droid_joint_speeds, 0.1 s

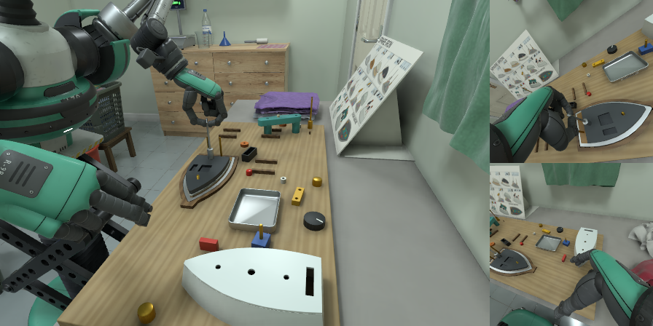R joints 144 105 -120 125 -76 67 -144, 418 -288 154, -17 57 -80, 98 2 -20, 96, tips 15 -9 124, 23 102 126, 7 103 125, -10 40 66, -21 39 60. L joints 145 27 -121 128 79 -72 112, 445 48 124, -1 0 -100, -98 -22 1, 0, tips 18 -38 105, 19 -53 108, 7 -44 68, -10 -40 60, -21 -39 54. Torso joints 175. Base. Camera 669 -533 364, -21 85 -48, 98 21 -4

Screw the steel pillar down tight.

[0.00, 0.00, 0.00, 0.00, 0.00, 0.00, 0.00, 0.00, 0.000, 0.000, 0.000, 0.000, 0.000, 0.000, 0.000, 0.000, 0.000, 0.000, 0.000, 0.000, 0.000, 0.000, 0.000, -0.08, 0.76, -0.14, 0.11, -0.17, 1.17, -2.20, 1.00, 0.000, 0.000, 0.000, 0.000, 0.000, 0.000, 0.000, 0.000, -0.014, 0.001, -0.004, -0.015, -0.002, -0.006, -0.009, 0.000, 0.000, 0.000, 0.00]
